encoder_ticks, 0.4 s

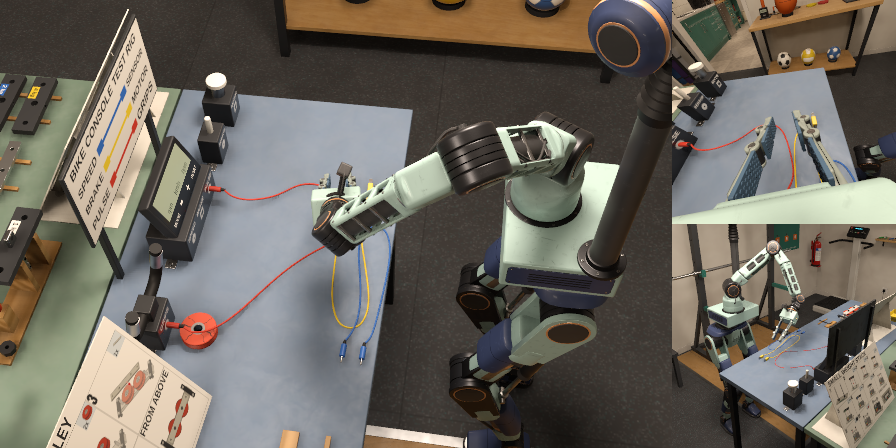R joints -62 47 -40 116 145 -51 -47, 446 -22 127, 15 -83 -54, -98 -20 4, 32. Torso joints 395. Base. Camera 207 1069 1523, 13 -57 -81, -99 -17 -4
1342,2580,1595,3373,3701,1471,1512,32,395,0,0,2048

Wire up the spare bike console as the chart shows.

1396,2598,1613,3405,3691,1492,1570,32,395,0,0,2048
